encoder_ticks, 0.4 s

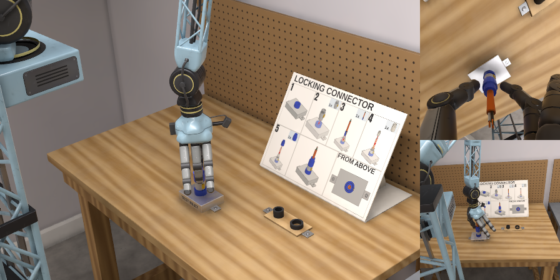R joints 28 61 5 129 30 -12 74, 451 -170 98, 0 -3 -100, -64 -77 2, 42, tips 0 -34 176, 30 122 159, 0 32 178, -30 121 160. Torso joints 852. Camera -576 -1513 1071, 55 69 -46, 75 -65 -8
2364,2745,2107,3512,2392,1908,2895,42,0,-34,176,30,122,159,0,32,178,-30,121,160,852

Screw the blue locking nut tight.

2321,2744,2058,3519,2124,1906,2621,42,0,-34,176,30,125,157,0,32,178,-30,125,157,852
